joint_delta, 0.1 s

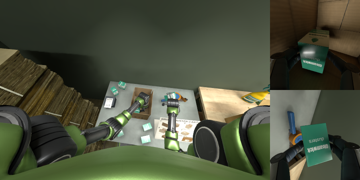R joints 12 -17 112 -18 -77 -17, 481 -342 238, 80 -18 -57, 60 34 73, 53, tips 0 -35 145, 12 35 147, -12 35 147. L joints -40 13 69 15 -86 123, 388 -21 127, -11 51 -85, -20 -85 -48, 52, tips 0 35 145, 12 -34 147, -12 -34 147. Torso joints 832. Base. Head 0 60. Camera 99 -1 1041, 50 0 -87, 0 -100 0

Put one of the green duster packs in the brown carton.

R500500500500500500486t500509499i500492499m500492499 L502498440503563479485t500491498i500508499m500507499 B500500500
